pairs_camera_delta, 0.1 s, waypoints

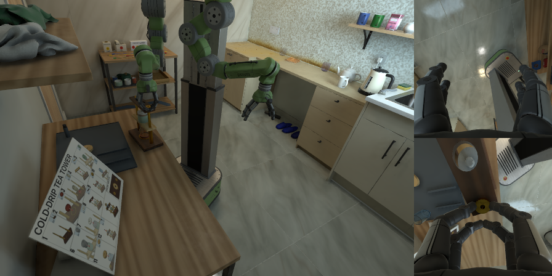R -292 -152 1127, -7 82 57, 94 -14 32, 20, tips 18 -18 146, 18 18 146, -18 5 142, -18 -5 142. L 265 -112 1165, -7 82 57, -98 4 -17, 126, tips 18 74 147, 18 -74 147, -18 -74 147, -18 74 147. Base. Camera 791, 7 -82 -57

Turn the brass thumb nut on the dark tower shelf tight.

R: position x=-3 y=+0 z=-1 rotation rx=-0.6 ry=+8.0 rz=+5.6 grip=-15 thumb thumb_x=+0 thumb_y=+26 thumb_z=-13 index index_x=+0 index_y=-36 index_z=-19 middle middle_x=+0 middle_y=-23 middle_z=-13 ring ring_x=+0 ring_y=+23 ring_z=-14 | L: position x=+0 y=+1 z=+0 rotation rx=-0.3 ry=+0.0 rz=+0.1 | base forward=+1 left=+0 turn_left=+0.0
